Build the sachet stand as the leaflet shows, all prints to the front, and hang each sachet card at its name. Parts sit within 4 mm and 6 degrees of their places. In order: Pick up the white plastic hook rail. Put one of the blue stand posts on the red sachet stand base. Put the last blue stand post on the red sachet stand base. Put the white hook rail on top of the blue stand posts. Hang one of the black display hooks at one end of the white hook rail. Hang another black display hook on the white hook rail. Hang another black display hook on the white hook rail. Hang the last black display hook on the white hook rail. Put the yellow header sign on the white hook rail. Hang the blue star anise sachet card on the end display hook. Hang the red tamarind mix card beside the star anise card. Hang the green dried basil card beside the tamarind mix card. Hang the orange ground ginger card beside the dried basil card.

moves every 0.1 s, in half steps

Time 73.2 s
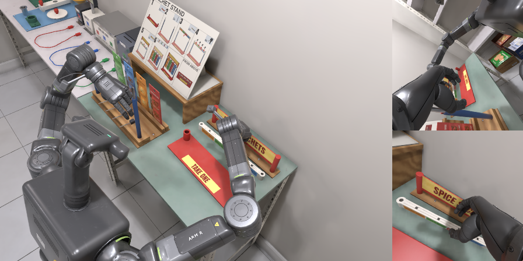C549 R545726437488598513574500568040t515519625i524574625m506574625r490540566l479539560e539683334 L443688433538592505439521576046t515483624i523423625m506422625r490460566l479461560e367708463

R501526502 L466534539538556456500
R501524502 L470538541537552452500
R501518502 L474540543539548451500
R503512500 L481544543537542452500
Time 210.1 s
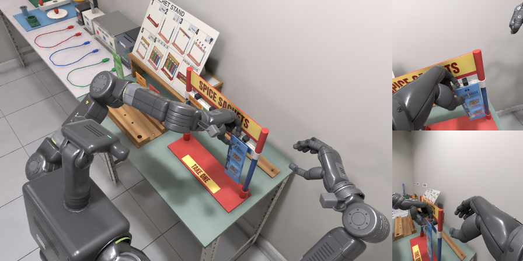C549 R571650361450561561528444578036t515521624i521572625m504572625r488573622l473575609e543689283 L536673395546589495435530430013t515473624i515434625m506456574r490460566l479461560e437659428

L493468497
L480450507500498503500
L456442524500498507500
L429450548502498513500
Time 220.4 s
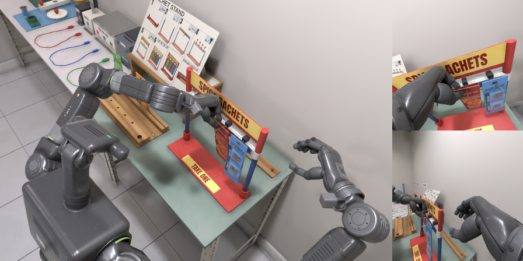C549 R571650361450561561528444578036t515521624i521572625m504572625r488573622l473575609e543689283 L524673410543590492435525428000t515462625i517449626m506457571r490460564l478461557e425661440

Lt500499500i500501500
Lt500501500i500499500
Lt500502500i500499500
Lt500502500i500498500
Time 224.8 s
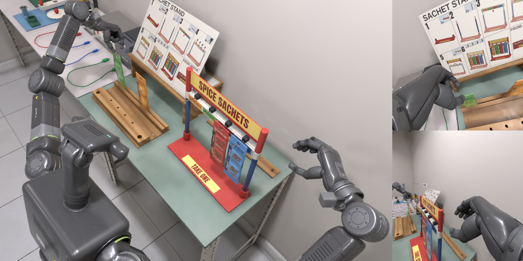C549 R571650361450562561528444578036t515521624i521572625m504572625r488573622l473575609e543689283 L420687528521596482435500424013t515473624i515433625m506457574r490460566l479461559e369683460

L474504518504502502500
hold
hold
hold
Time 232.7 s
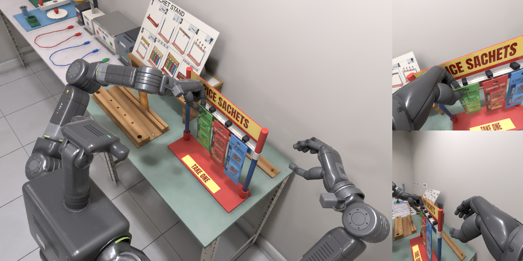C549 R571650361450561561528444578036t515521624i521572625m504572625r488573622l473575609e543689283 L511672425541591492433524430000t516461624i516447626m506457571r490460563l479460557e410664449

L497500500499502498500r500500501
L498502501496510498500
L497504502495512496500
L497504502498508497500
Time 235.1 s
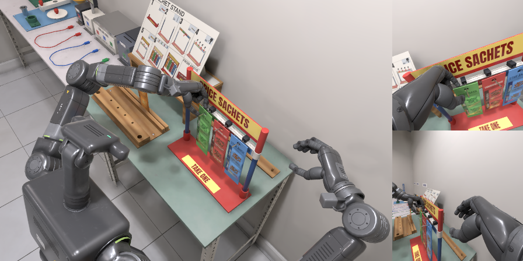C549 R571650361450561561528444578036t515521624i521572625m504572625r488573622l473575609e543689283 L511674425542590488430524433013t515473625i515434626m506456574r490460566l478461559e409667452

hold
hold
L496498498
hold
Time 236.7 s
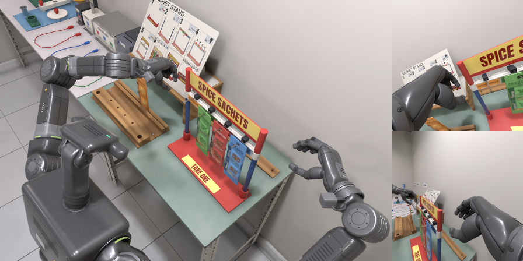C549 R571650361450561561528444578036t515521624i521572625m504572625r488573622l473575609e543689283 L483667451537592515443535426013t515473625i515434626m506456574r490460566l478461559e385666455

L435534612488502518500e445546519
L430536608483502517500e447544515
L424538605480504517500e450544513
L421540600478504513500e453542509
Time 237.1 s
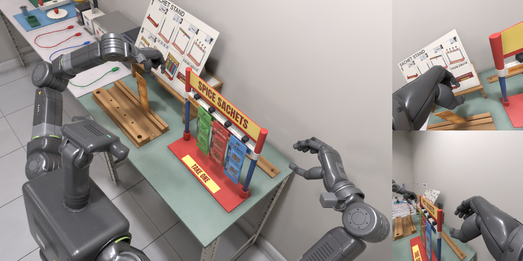C549 R571650361450561561528444578036t515521624i521572625m504572625r488573622l473575609e543689283 L472674470528596506439523424013t515473625i515434626m506456574r490460566l478461559e375675458

L419542594478504511500e453542506
L421542585479504508500e455538502
L425538575479504505500
L435534560483504504500
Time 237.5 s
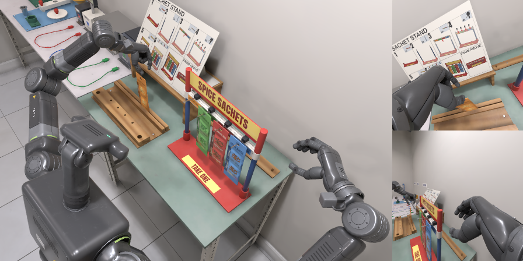C549 R571650361450561561528444578036t515521624i521572625m504572625r488573622l473575609e543689283 L455683488521597489435505424013t515473625i515434626m506456574r490460566l478461559e366683459

L451524545488502504500
L468514525494502502500
L485504510497500500500
L494498502
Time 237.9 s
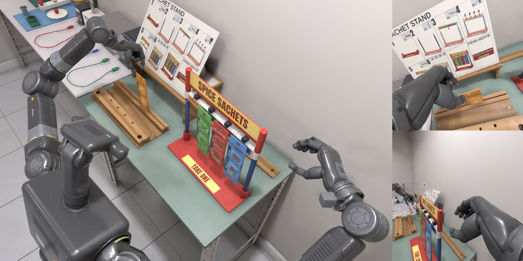C549 R571650361450561561528444578036t515521624i521572625m504572625r488573622l473575609e543689283 L448687495519597483434500425013t515473625i515434626m506456574r490460566l478461559e363686459

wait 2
L499498498
hold
L500498497
hold
L500498497
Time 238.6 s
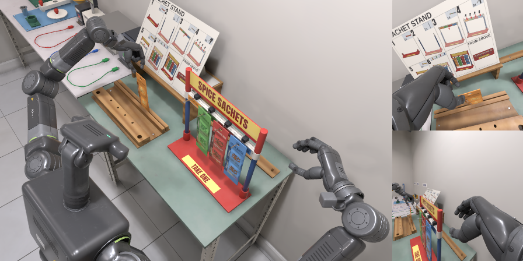C549 R571650361450561561528444578036t515521624i521572625m504572625r488573622l473575609e543689283 L448687495520597483435500424013t515473625i515434626m506456574r490460566l478461559e363685459

hold
hold
hold
L497514500t499494500i500506500
L497530500
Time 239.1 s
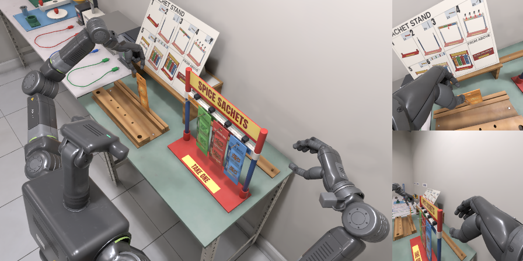C549 R571650361450561561528444578036t515521624i521572625m504572625r488573622l473575609e543689283 L448689495520597483435500424009t515470625i515437626m506456574r490460566l478461559e363686459

L497540500t500494500i501507500
L497536500498502501500t500494500i501507500
L497522500t500494500i501506500
Lt500494500i500507500
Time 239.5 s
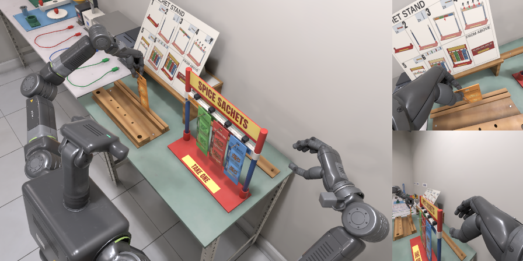C549 R571650361450561561528444578036t515521624i521572625m504572625r488573622l473575609e543689283 L448695495519597482434499425000t515463625i516444626m506456574r490460566l478461559e361689459

Lt500494499i500506499
Lt500498499i500503499
Lt501493498i501507498m500500499r500500498l501500499
Lt501492497i501507497m500500497r500500497l501500497
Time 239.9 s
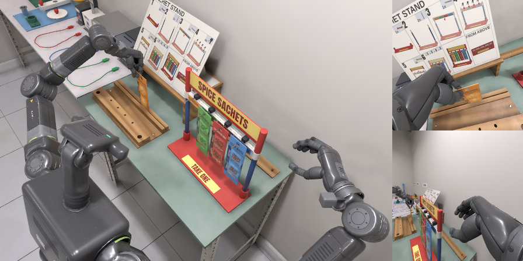C549 R571650361450561561528444578036t515521624i521572625m504572625r488573622l473575609e543689283 L448695495519597482434499425000t515461624i516447626m506456574r491460565l479461559e361689459

L499498498
Lt501493498i501507498m500500497r500500497l500500497
Lm500500497r499500497
L499494498m500500497l500499498
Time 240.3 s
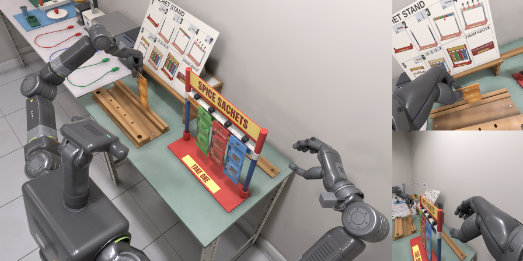C549 R571650361450561561528444578036t515521624i521572625m504572625r488573622l473575609e543689283 L448695495519597482434499425000t515460624i516448626m506456569r490460561l479461555e361689459

L499478498m500500497r500500497l500499498
L500456497
L506432488502500499500m500500497r500499498l500499499
L516426471e527460496
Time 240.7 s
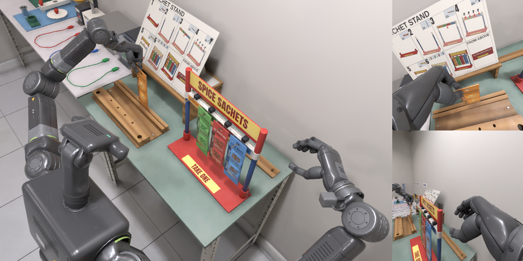C549 R571650362450562561528444578036t515521624i521572625m504572625r488573622l473575609e543689283 L449686494519597483434500425000t515461625i517448626m506456566r490459559l478459553e364686459

L541436437502502496500
L562456405502504496500
L576470385503504493500
L578472381503502493500e542468497
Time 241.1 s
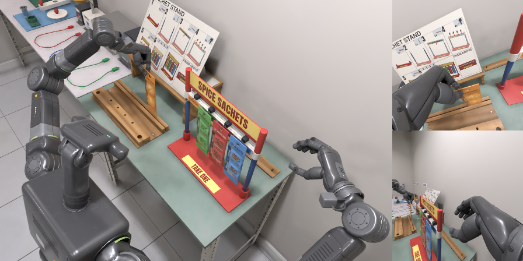C549 R571650361450561561528444578036t515521624i521572625m504572625r488573622l473575609e543689283 L459679479521596484433502426000t515461625i517448626m506456565r490459559l478459553e370680459

L577472377503504493500e547460494
L572474376503504493500
L569476376501504492500
L569478376501504492500
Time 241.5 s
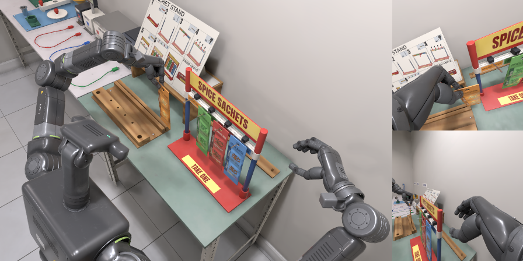C549 R571650361450561561528444578036t515521624i521572625m504572625r488573622l473575609e543689283 L476673452526595485431508428000t515461625i517448626m506456565r490459559l478459553e379672457

L565480383501504492500e563458482
L558482395501502492500e558458479
L546486431503502493500
L539492465
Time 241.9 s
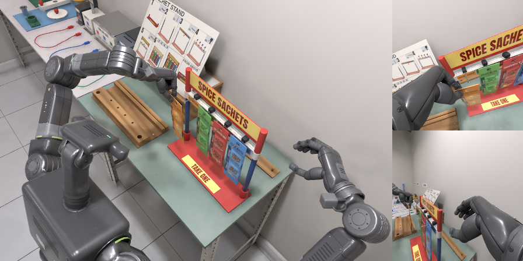C549 R571650361450561561528444578036t515521624i521572625m504572625r488573622l473575609e543689283 L488670434530595487430512429000t515461625i517448626m506456565r490459559l478459553e391665454

L521496492
L507498500499500498500
hold
L496496501
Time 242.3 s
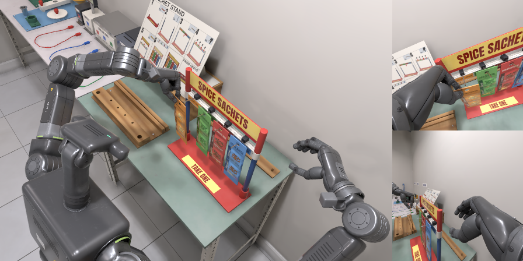C549 R571650361450561561528444578036t515521624i521572625m504572625r488573622l473575609e543689283 L490670434530594486430512429000t515461625i517448626m506456565r490459559l478459553e393664453

hold
L501498504499500496500t502494498i501504498r500499500
L505500511502498489500m500500501
L509502516506498484500t501495499i500503499m500500502r500500501l501501501
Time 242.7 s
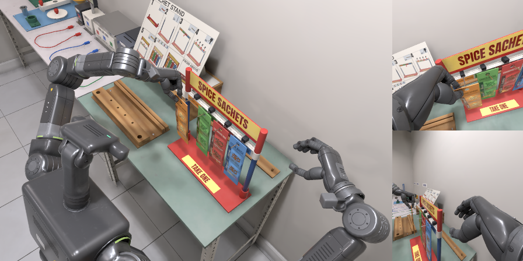C549 R571650361450561561528444578036t515521624i521572625m504572625r488573622l473575609e543689283 L491670435534593487431516429000t516460624i517447626m506456566r490458559l478459553e393665454

L510502518509498481500t500497499m500500503r500500502l501501502
L513504515512500479500m500500503
L519504516515500480500i501504499r500500502l500500502
L520506518515500480500m500500502
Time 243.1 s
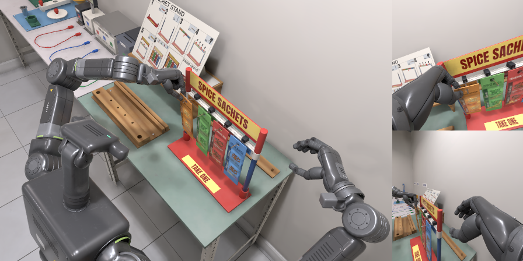C549 R571650361450561561528444578036t515521624i521572625m504572625r488573622l473575609e543689283 L495671439546589495435530431000t515461624i516447626m506456569r490459561l479460556e391668456

L517506517512500482500r500501502
L511504512508500487500i500503499l500500501
Lt501497500m500500501
L498498501
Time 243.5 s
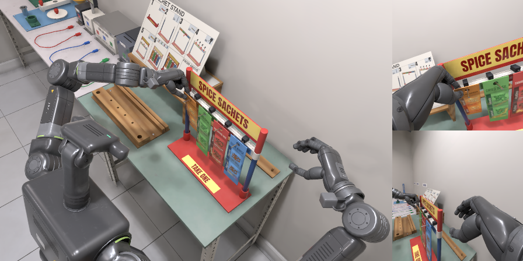C549 R571650361450561561528444578036t515521624i521572625m504572625r488573622l473575609e543689283 L498672441552585499437538432000t515461625i516447626m506456570r490460563l478460557e390671457

L497498500
Lm500500501
Lt501498499
L497498500502500499500
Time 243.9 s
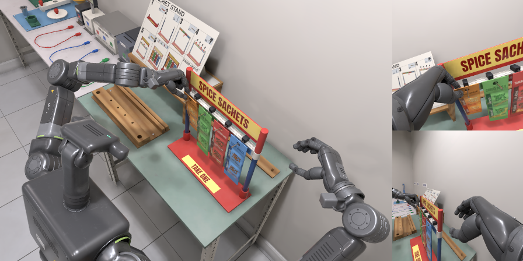C549 R571650361450561561528444578036t515521624i521572625m504572625r488573622l473575609e543689283 L498672441552585499437538432000t515461625i516447626m506457571r490460563l478460557e390671457

Lr500500501
hold
L497500502498502497500
L498502504495508493500
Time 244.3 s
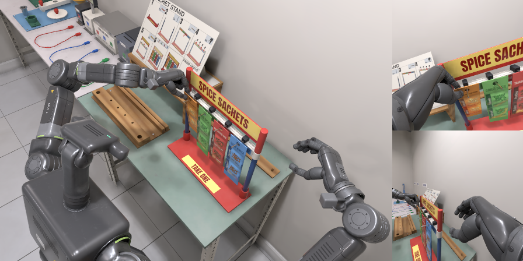C549 R571650361450561561528444578036t515521624i521572625m504572625r488573622l473575609e543689283 L498672441554584499437539433000t515461625i516447626m506456571r490460564l478460557e390671457

L498506504495510493500e486516508
L497506502
L496504501
hold
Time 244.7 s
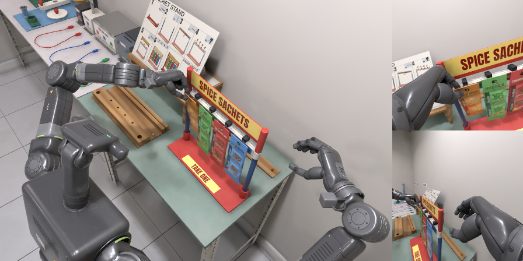C549 R571650361450561561528444578036t515521624i521572625m504572625r488573622l473575609e543689283 L498674441555583495435539435000t515461625i516447626m506456571r490460564l478460557e388674458

hold
hold
hold
L497498500
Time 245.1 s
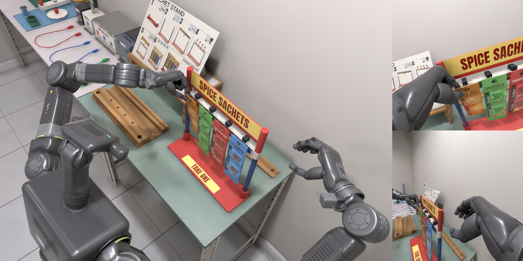C549 R571650361450561561528444578036t515521624i521572625m504572625r488573622l473575609e543689283 L498674441555583495435539435000t516461625i516447626m506456571r490460564l478460557e388674458

hold
L496498501
hold
hold
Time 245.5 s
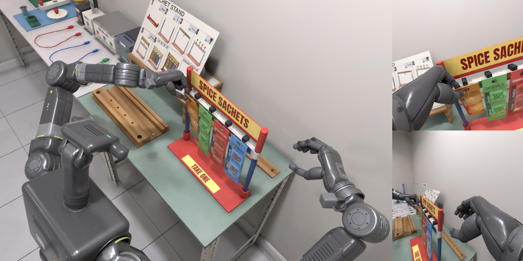C549 R571650361450561561528444578036t515521624i521572625m504572625r488573622l473575609e543689283 L498674441555583495435539435000t516461625i516447626m506456571r490460564l478460557e388674458

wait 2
Lt499498499
Lt500499500i500501500
Lt500501500i500499500
Li500499500
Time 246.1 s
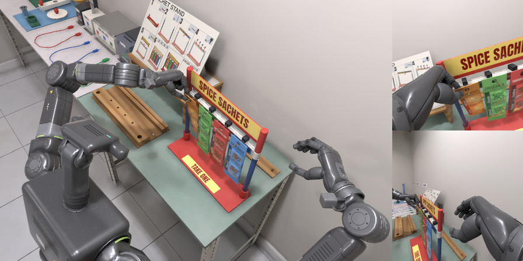C549 R571650361450561561528444578036t515521624i521572625m504572625r488573622l473575609e543689283 L498674441555583495435539435000t515462625i516447626m506456571r490460564l478460557e388674458

Lt500502500i500498500
Lt500502500i499495500
Lt500505500i498488501
Lt500511499i498480499m500500502r500500501l500500501
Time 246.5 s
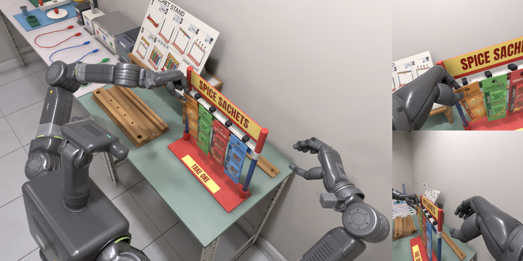C549 R571650361450561561528444578036t515521624i521572625m504572625r488573622l473575609e543689283 L498674441555583495435539435001t515466625i516443627m506457571r490460564l478460557e388674458

Li498482499r500500502
Lt500505500i500493498m500500502l501501502
Li500501499l500500501
Lt500499500m500500501l500500501
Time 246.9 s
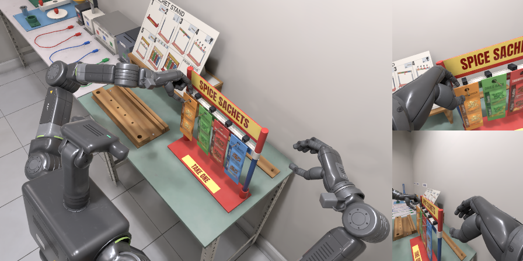C549 R571650361450561561528444578036t515521624i521572625m504572625r488573622l473575609e543689283 L498674441555583495435539435014t515473625i515432625m506457574r490460566l478460559e388674458

Ll500500501
Lt500499500
hold
hold
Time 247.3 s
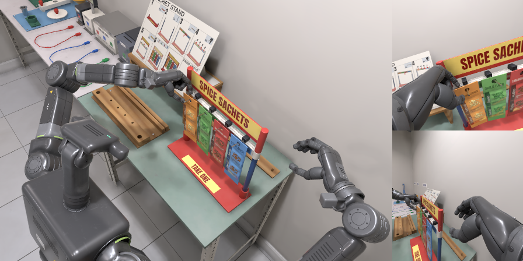C549 R571650361450561561528444578036t515521624i521572625m504572625r488573622l473575609e543689283 L498674441555583495435539435012t515472625i515433625m506457574r490460566l478461559e388674458

hold
L496498498
L493496497
L493484497
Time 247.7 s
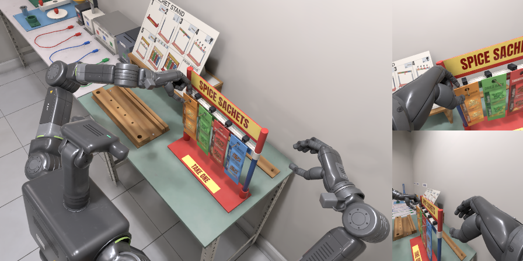C549 R571650361450561561528444578036t515521624i521572625m504572625r488573622l473575609e543689283 L498674441555583495435539435012t515472625i515433625m506457574r490460566l478461559e388674458

L493468497
L492450496
L487442492
L482448488
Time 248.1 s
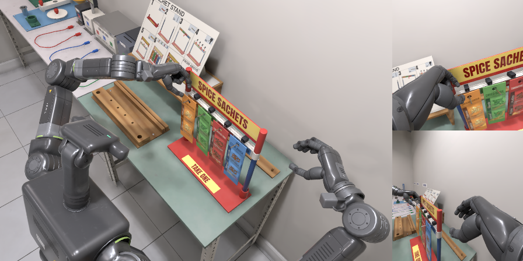C549 R571650361450561561528444578036t515521624i521572625m504572625r488573622l473575609e543689283 L496665440555583495435539435012t515472625i515433625m506457574r490460566l478461559e389671457

L481462487
L486480490
hold
hold
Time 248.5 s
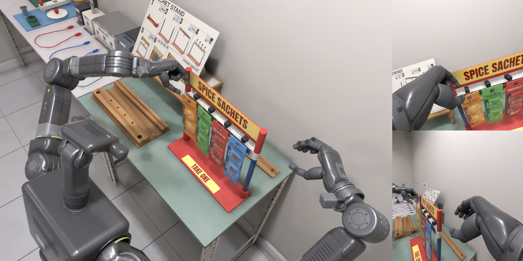C549 R571650361450561561528444578036t515521624i521572625m504572625r488573622l473575609e543689283 L494661438555583495435539435012t515472625i515433625m506457574r490460566l478461559e388668456

hold
hold
hold
hold
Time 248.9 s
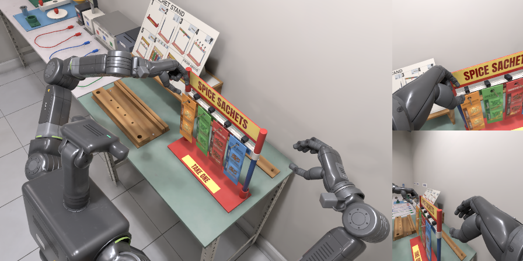C549 R571650361450561561528444578036t515521624i521572625m504572625r488573622l473575609e543689283 L495661438555583495435539435012t515472625i515433625m506457574r490460566l478461559e388668456

hold
hold
hold
hold
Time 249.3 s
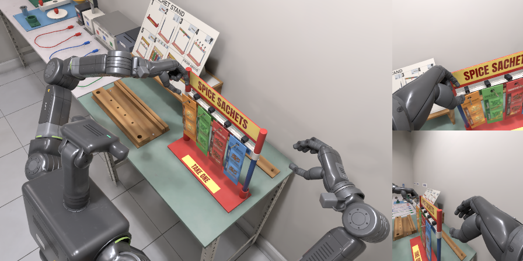C549 R571650361450561561528444578036t515521624i521572625m504572625r488573622l473575609e543689283 L495661438555583495435539435012t515472625i515433625m506457574r490460566l478461559e388668456

hold
hold
hold
hold
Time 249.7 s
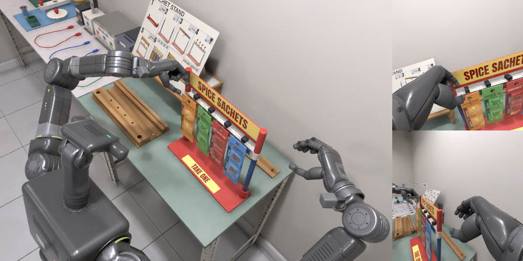C549 R571650361450561561528444578036t515521624i521572625m504572625r488573622l473575609e543689283 L495661438555583495435539435012t515472625i515433625m506457574r490460566l478461559e388668456

hold
hold
hold
hold
L510498486507500495500e507492495
